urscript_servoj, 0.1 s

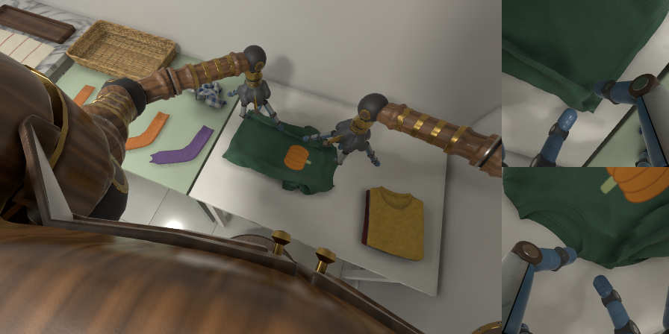R joints 40 70 -112 96 67 -72 65, 630 -142 77, -1 0 -100, 100 -1 -1, 40, tips 0 -30 179, 144 0 159, 0 30 179, -144 0 160. L joints 49 56 -95 87 56 -84 23, 692 252 72, 0 0 -100, -95 31 -1, 40, tips 0 29 179, 146 0 157, 0 -30 178, -139 0 164. Torso joints 494. Base. Camera 94 23 915, 38 15 -91, 37 -93 0
servoj([0.6900, 1.2290, -1.9561, 1.6822, 1.1700, -1.2483, 1.1391]) # right
rq_move(203) # right
set_thumb([0.000, -0.030, 0.179]) # right
set_index([0.144, 0.000, 0.159]) # right
set_middle([0.000, 0.030, 0.179]) # right
set_ring([-0.144, 0.000, 0.160]) # right
servoj([0.8586, 0.9796, -1.6500, 1.5173, 0.9773, -1.4665, 0.3952]) # left
rq_move(203) # left
set_thumb([0.000, 0.029, 0.179]) # left
set_index([0.146, 0.000, 0.157]) # left
set_middle([0.000, -0.030, 0.178]) # left
set_ring([-0.139, 0.000, 0.164]) # left
set_torso([0.494])
set_base([0.000, 0.000, 0.0000])

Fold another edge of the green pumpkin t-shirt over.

servoj([0.6780, 1.2172, -1.9475, 1.6423, 1.1684, -1.2398, 1.1449]) # right
set_index([0.147, 0.000, 0.157]) # right
set_ring([-0.147, 0.000, 0.157]) # right
servoj([0.8833, 0.9623, -1.6491, 1.5065, 0.9559, -1.4645, 0.5122]) # left
set_thumb([0.000, 0.030, 0.179]) # left
set_ring([-0.142, 0.000, 0.160]) # left
set_base([0.000, 0.000, -0.0002])
